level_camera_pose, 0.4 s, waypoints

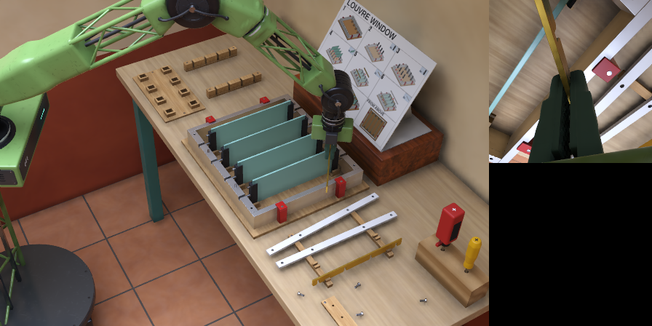R 234 1380 1471, 0 100 -1, 99 0 -14, 4. Base. Camera 1493, 0 69 73, 100 1 0
R559845618500600499599500486004 B500500500

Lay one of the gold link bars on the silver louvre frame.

R555845649500600500595500530000
